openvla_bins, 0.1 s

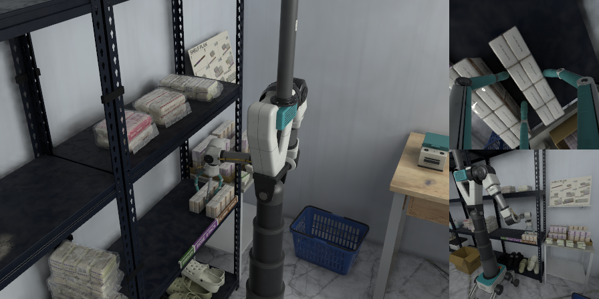R -89 227 2449, -16 81 57, 0 -57 82, 81, tips 0 -42 199, 45 25 199, -41 24 199. Base. Camera 2117, 0 -87 -49

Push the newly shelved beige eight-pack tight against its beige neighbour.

129 126 128 121 134 117 119 128 128 128 128 128 128 128 128 128 128 128 128
